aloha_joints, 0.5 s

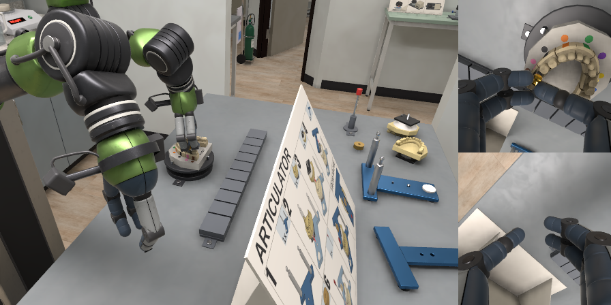R joints -1 3 108 -23 -78 -146, 531 -254 164, 0 0 -100, -82 58 0, 22, tips 0 -20 145, 12 19 147, -12 19 147. L joints -24 1 97 -26 -107 -53, 469 87 77, 21 -20 -96, -25 94 -25, 0, tips 0 9 129, 12 -10 131, -12 -7 130. Torso joints 829. Base. Camera 730 -530 500, -23 81 -54, 96 28 2
[-0.411, 0.019, 1.699, -0.449, -1.876, -0.931, 0.00, 0.000, 0.009, 0.129, 0.012, -0.010, 0.131, -0.012, -0.007, 0.130, -0.020, 0.058, 1.888, -0.400, -1.368, -2.545, 0.18, 0.000, -0.020, 0.145, 0.012, 0.019, 0.147, -0.012, 0.019, 0.147, 0.829, 0.000, 0.000, 0.000]

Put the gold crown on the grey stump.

[-0.411, 0.017, 1.685, -0.447, -1.862, -0.925, 0.00, 0.000, 0.007, 0.128, 0.012, -0.007, 0.129, -0.012, -0.007, 0.129, -0.020, 0.058, 1.888, -0.400, -1.368, -2.545, 0.18, 0.000, -0.020, 0.145, 0.012, 0.019, 0.147, -0.012, 0.019, 0.147, 0.829, 0.000, 0.000, 0.000]
